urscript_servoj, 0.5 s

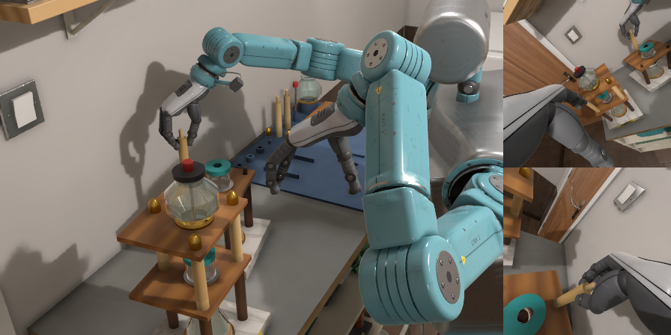R joints 105 23 -74 71 75 -72 19, 658 -87 277, 4 0 -100, 87 49 4, 11, tips 15 33 124, 24 61 125, 6 57 125. L joints 123 64 -48 130 105 -116 68, 341 269 401, 0 0 -100, -100 0 0, 96, tips 15 12 123, 21 -106 124, 4 -106 125. Torso joints 248. Base. Camera 280 1045 878, 17 -85 -50, -98 -17 -6
servoj([1.8346, 0.3975, -1.2829, 1.2430, 1.3024, -1.2555, 0.3320]) # right
rq_move(226) # right
set_thumb([0.015, 0.033, 0.124]) # right
set_index([0.024, 0.061, 0.125]) # right
set_middle([0.006, 0.057, 0.125]) # right
servoj([2.1436, 1.1168, -0.8464, 2.2743, 1.8243, -2.0181, 1.1785]) # left
rq_move(0) # left
set_thumb([0.015, 0.012, 0.123]) # left
set_index([0.021, -0.106, 0.124]) # left
set_middle([0.004, -0.106, 0.125]) # left
set_torso([0.248])
set_base([0.000, 0.000, 0.0000])

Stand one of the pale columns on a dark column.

rq_move(210) # right
set_thumb([0.015, 0.030, 0.124]) # right
set_index([0.024, 0.065, 0.125]) # right
set_middle([0.006, 0.060, 0.125]) # right
set_base([0.000, 0.000, 0.0001])
